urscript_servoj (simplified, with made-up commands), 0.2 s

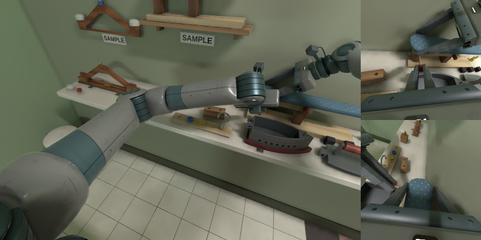R joints 95 22 -95 51 -47 61 105, 839 -52 956, 17 71 -69, 98 -3 21, 85. L joints 75 17 -70 103 36 -82 83, 744 -45 927, 71 -25 -66, -4 -95 32, 15. Torso joints 588. Base. Camera 135 33 1322, 70 30 -65, 39 -92 0
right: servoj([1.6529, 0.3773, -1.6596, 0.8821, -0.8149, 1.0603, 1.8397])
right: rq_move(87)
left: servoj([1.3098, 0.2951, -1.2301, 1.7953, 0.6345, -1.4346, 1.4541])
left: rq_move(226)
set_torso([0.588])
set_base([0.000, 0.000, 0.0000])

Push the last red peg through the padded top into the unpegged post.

right: servoj([1.6471, 0.3800, -1.6596, 0.8841, -0.8156, 1.0569, 1.8358])
right: rq_move(107)
left: servoj([1.3192, 0.2933, -1.2270, 1.7613, 0.6608, -1.4045, 1.4088])
left: rq_move(255)
set_base([0.000, 0.000, 0.0003])
